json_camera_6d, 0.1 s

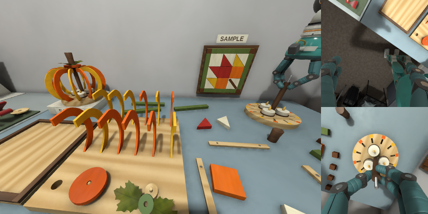R 461 -80 389, 1 88 47, -35 -44 83, 3, tips 0 -11 144, 12 10 146, -12 8 145. L -417 -36 -106, 0 88 48, 90 -21 38, 126, tips 0 75 145, 12 -74 147, -12 -74 147. Base. Head -25 29. Camera 234, 0 -88 -48
{"right": {"position": [0.461, -0.080, 0.389], "rotation": [-0.936, 0.173, -0.305, -0.351, -0.442, 0.826], "gripper": 0.003, "thumb": [0.000, -0.011, 0.144], "index": [0.012, 0.010, 0.146], "middle": [-0.012, 0.008, 0.145]}, "left": {"position": [-0.417, -0.036, -0.106], "rotation": [-0.429, -0.436, 0.791, 0.903, -0.206, 0.376], "gripper": 0.126, "thumb": [0.000, 0.075, 0.145], "index": [0.012, -0.074, 0.147], "middle": [-0.012, -0.074, 0.147]}, "base": [0.000, 0.000, 0.000], "head": [-0.441, 0.499]}

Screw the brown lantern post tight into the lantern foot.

{"right": {"position": [0.460, -0.078, 0.390], "rotation": [-1.000, -0.003, 0.017, 0.017, -0.472, 0.881], "gripper": 0.000, "thumb": [0.000, 0.003, 0.137], "index": [0.012, -0.002, 0.141], "middle": [-0.012, 0.000, 0.142]}, "left": {"position": [-0.417, -0.036, -0.105], "rotation": [-0.429, -0.436, 0.791, 0.903, -0.206, 0.376], "gripper": 0.126, "thumb": [0.000, 0.075, 0.145], "index": [0.012, -0.074, 0.147], "middle": [-0.012, -0.074, 0.147]}, "base": [0.000, 0.000, 0.000], "head": [-0.441, 0.499]}
